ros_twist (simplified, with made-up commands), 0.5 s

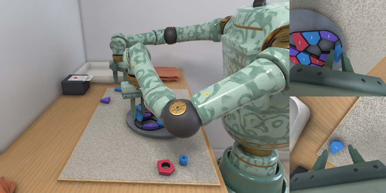R 607 -284 54, -1 0 -100, -79 61 1, 62. L 488 68 72, 0 0 -100, 96 27 0, 22. Base. Camera 427 756 454, 5 -91 -41, -100 -5 -1

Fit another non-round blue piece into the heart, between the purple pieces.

right_twist: {linear: {x: 0.000, y: -0.002, z: -0.008}, angular: {x: 0.01, y: 0.00, z: 0.00}}
right_gripper: {position: 0.062}
left_twist: {linear: {x: 0.000, y: 0.001, z: -0.009}, angular: {x: 0.00, y: 0.00, z: -0.03}}
left_gripper: {position: 0.000}
cmd_vel: {linear: {x: 0.000, y: 0.000}, angular: {z: 0.000}}
